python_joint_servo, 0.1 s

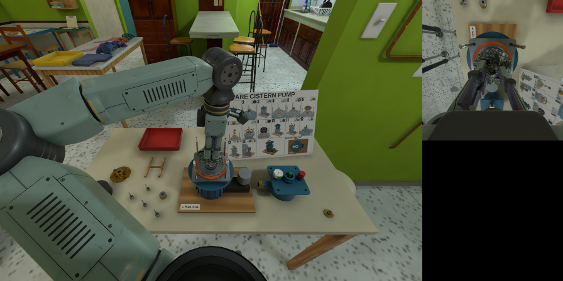R joints -65 113 70 121 62 98 28, 590 -1 225, 0 8 -100, 100 0 0, 24. Torso joints 617. Base. Head 0 43. Camera 239 0 592, 73 0 -68, 0 -100 0
arm.servo_j([-1.132, 1.974, 1.218, 2.120, 1.080, 1.704, 0.495])
arm.gripper.move(0.024)
torso.move(0.617)
base.move(0.000, 0.000, 0.000)
head.move(0.001, 0.751)

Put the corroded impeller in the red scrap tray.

arm.servo_j([-1.151, 1.951, 1.202, 2.118, 1.073, 1.697, 0.509])
arm.gripper.move(0.014)
